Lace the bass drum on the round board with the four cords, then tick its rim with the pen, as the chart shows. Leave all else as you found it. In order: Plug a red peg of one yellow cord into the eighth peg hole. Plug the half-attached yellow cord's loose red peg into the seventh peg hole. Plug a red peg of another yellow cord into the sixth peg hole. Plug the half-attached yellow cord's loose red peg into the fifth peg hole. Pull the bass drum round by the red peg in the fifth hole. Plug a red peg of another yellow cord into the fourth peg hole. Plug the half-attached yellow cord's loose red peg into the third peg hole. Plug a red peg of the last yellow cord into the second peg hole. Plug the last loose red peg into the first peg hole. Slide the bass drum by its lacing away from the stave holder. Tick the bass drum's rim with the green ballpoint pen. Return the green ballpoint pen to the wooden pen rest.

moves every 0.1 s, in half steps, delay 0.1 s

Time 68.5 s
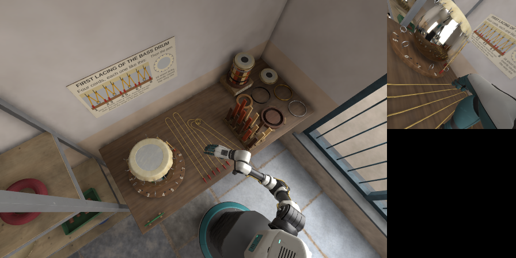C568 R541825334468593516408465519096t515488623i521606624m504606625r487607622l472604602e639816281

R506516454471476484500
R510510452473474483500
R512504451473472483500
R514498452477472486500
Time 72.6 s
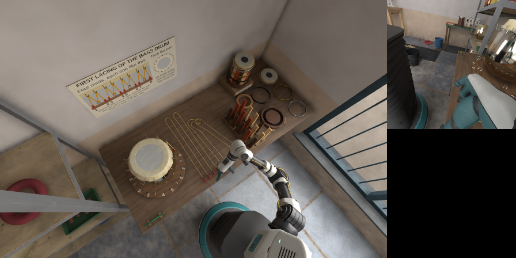C568 R558820301514589456410493457072t515488623i516605624m506543574r490540566l478538562e636806295

R474506496498508496500
R450514495498516494500t500513501i499487498
R430520495499524492500i499487489
R431518493499524492500t500503498i501485483
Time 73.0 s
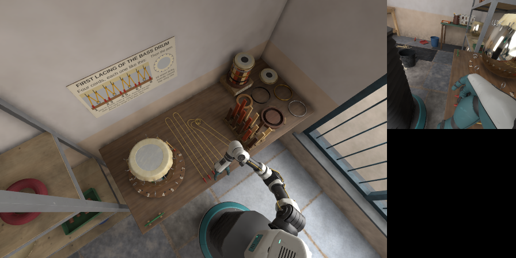C568 R549824300512588453406496467048t515503625i515587622m506544574r490540566l479539559e624813290

R447514494499518494500t500506493i501489485
R470506496501512497500t500510486i501491493
Rt500511483i501490498
Rt501510488i501495500
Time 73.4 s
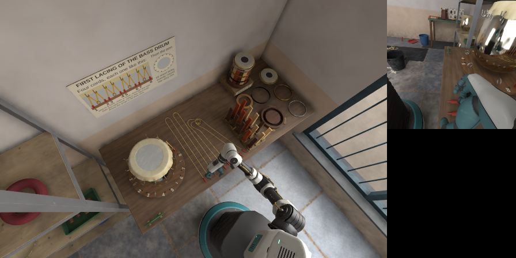C568 R541826299510587452403499476030t516513612i516573608m506544574r490540566l479539559e616817285

R501496497500500500500t501510494i501495500
Rt501511498i500497500
Rt500502499i500497499
Rt500505498i501491496m500500498r500500498l500500499
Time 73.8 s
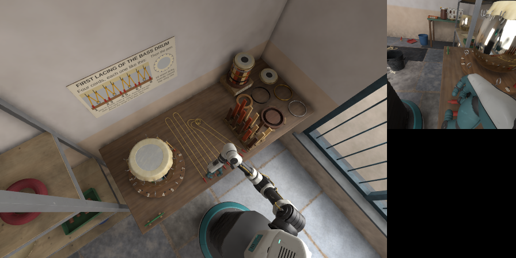C568 R541826299510587452403499476016t517524606i517568608m506544574r490540566l479539559e616817285

Rt500501500i500499500m500500501r500500499l500500501 B500499502
Rt501503500m500500501r500500501 B499494509
Rt501502500i500500501m500500501r500500501l500500501 B497486520
Rt501501500i500502500 B495478533
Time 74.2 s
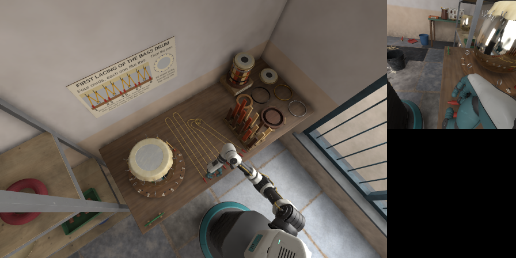C568 R540826299512587452404499474013t517527606i517566607m506544574r490540566l479539560e616817287

Ri500501500 B493470544
B492463554
R502498499 B491458562
B491453569
